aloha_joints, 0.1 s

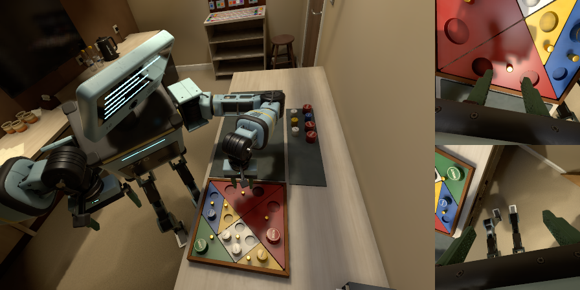R joints 154 35 -88 109 122 -99 78, 413 -128 274, 0 0 -100, 0 -100 0, 110. L joints 116 57 -73 122 93 -101 28, 437 256 103, 0 -1 -100, -60 -80 0, 47. Torso joints 330. Base. Camera 829 62 767, -67 23 -70, 48 86 -17
[2.021, 1.000, -1.275, 2.134, 1.625, -1.766, 0.483, 0.43, 2.688, 0.605, -1.540, 1.907, 2.122, -1.735, 1.357, 1.00, 0.330, 0.000, 0.000, 0.000]

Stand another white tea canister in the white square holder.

[1.991, 1.175, -1.240, 2.186, 1.640, -1.758, 0.370, 0.43, 2.688, 0.605, -1.540, 1.907, 2.122, -1.736, 1.358, 1.00, 0.330, 0.000, 0.000, 0.000]
